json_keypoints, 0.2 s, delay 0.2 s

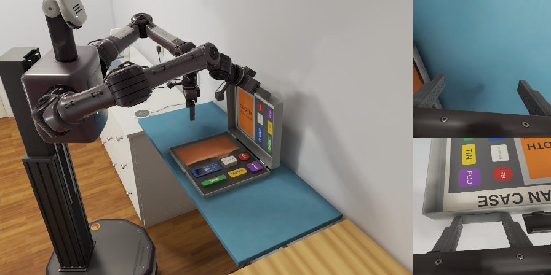R 714 12 1152, 73 37 -58, -46 89 0, 60. L 445 290 912, 0 0 -100, -18 98 0, 110. Base. Camera 518 -1114 1700, 0 83 -55, 100 0 0
{"right": {"points": [626.6, -32.8, 1221.0, 732.0, -23.4, 1151.6, 695.4, 47.6, 1151.6]}, "left": {"points": [444.9, 289.5, 1032.2, 433.1, 353.7, 912.5, 456.7, 226.2, 912.0]}, "base": [0.0, 0.0, 0.000]}

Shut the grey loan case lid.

{"right": {"points": [549.8, -72.4, 1208.4, 651.1, -62.2, 1134.6, 616.0, 4.7, 1134.3]}, "left": {"points": [445.0, 289.2, 1032.3, 433.2, 353.4, 912.5, 456.8, 226.0, 912.0]}, "base": [-0.1, 0.2, 0.000]}
